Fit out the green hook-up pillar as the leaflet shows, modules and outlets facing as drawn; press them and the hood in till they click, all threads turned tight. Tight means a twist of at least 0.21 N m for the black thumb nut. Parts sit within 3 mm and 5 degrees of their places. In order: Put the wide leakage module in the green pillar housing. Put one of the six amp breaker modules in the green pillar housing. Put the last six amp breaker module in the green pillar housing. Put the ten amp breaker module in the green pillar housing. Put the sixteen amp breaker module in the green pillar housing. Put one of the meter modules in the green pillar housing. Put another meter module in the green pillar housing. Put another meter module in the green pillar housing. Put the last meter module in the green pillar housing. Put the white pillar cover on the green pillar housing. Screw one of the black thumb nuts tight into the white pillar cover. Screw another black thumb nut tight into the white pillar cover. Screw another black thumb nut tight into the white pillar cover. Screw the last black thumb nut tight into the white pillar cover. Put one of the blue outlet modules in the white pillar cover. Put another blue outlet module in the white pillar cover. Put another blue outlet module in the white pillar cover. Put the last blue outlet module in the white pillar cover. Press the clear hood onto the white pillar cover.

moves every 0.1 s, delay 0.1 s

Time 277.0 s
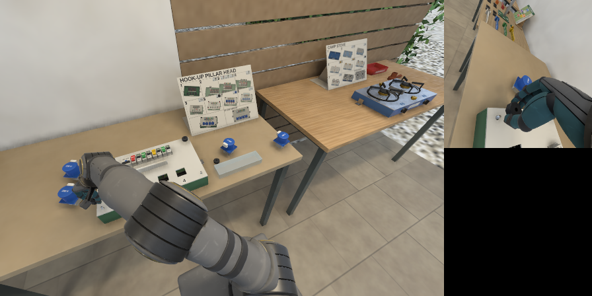C545 R399638330500600500403500523019t514523604i518555605m504555605e483565282

R501516501
R501518501
R501515501
R501510501
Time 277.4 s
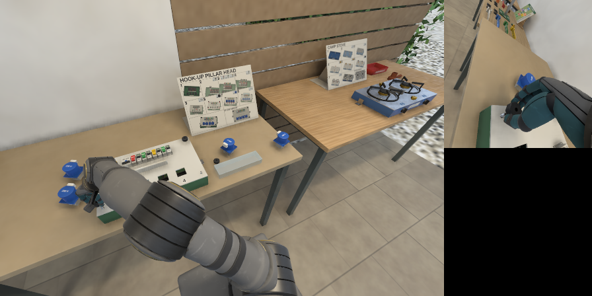C545 R399643330500600500403500522019t514523604i518555605m504555605e483566283

hold
hold
R501500501t500515495m500493497
hold
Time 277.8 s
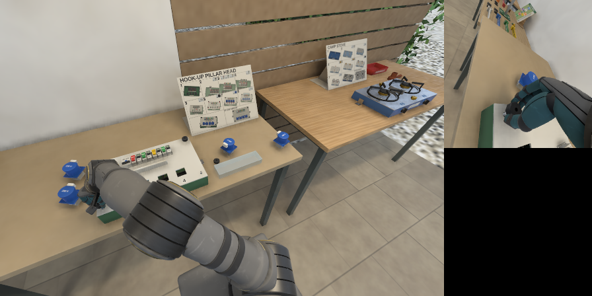C545 R399645330500600500403500523019t514523604i518555605m504555605e482567283

hold
R501500501
R501502501500500499500
R501504501
R501505501e496503498
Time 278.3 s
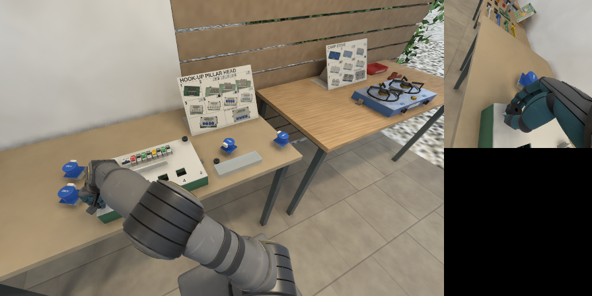C545 R399645330500600500403500523019t513523604i518554605m503555605e482567283

R501505501e496503498
R501505500
R501507500
R501500501
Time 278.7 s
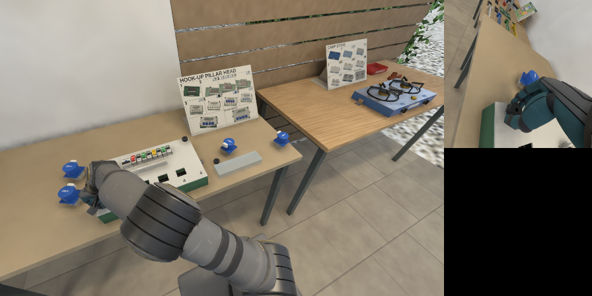C545 R399646330501600500403501523019t513522604i518554605m503555605e481568283

hold
hold
hold
hold
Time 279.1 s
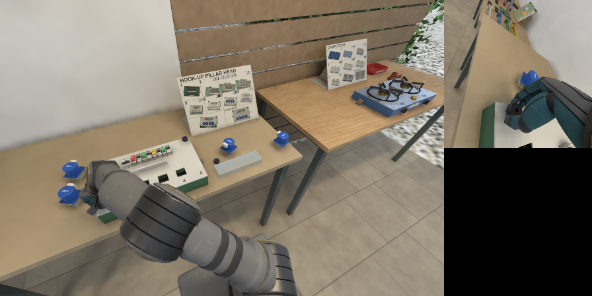C545 R399646330501600500403501523019t513522604i518554605m503554605e481568283

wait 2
R501501500
R500503500500500501500
R500504499
R500506500
R500507500
